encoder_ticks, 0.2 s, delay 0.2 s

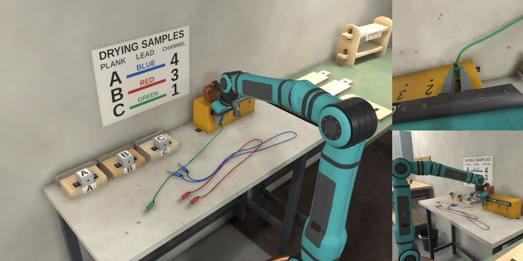R joints -1 -3 110 4 55 -14, 687 24 58, 31 7 -95, -22 97 0, 13. Camera -492 761 919, 74 -39 -55, -47 -88 1
2038,2016,3294,2098,2674,1889,13

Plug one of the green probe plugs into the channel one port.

2039,2013,3295,2104,2673,1886,28
